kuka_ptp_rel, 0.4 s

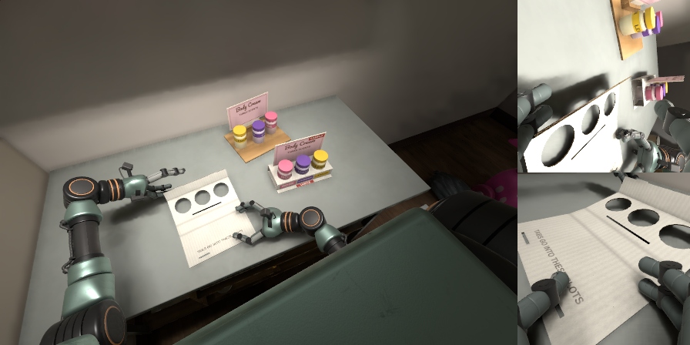R joints -25 10 106 78 -50 -1, 400 -106 798, 55 75 -37, 82 -55 12, 67, tips 0 -43 145, 12 41 147, -12 42 146. L joints 27 -1 69 59 -85 82, 591 34 875, 15 -86 -50, -22 -52 83, 100, tips 0 59 145, 12 -58 146, -12 -59 146. Torso joints 712. Base. Camera 115 -33 1464, 53 -26 -81, -45 -89 0

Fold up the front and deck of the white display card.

R: GRIP(69.4)
R: SET_thumb({thumb_x 0.0, thumb_y -1.2, thumb_z 0.0})
L: PTP_REL {A1 -4.27, A2 -0.08, A3 15.18, A4 -0.49, A5 -6.06, A6 9.95}
L: GRIP(99.8)
L: SET_middle({middle_x 0.0, middle_y 0.8, middle_z 0.9})
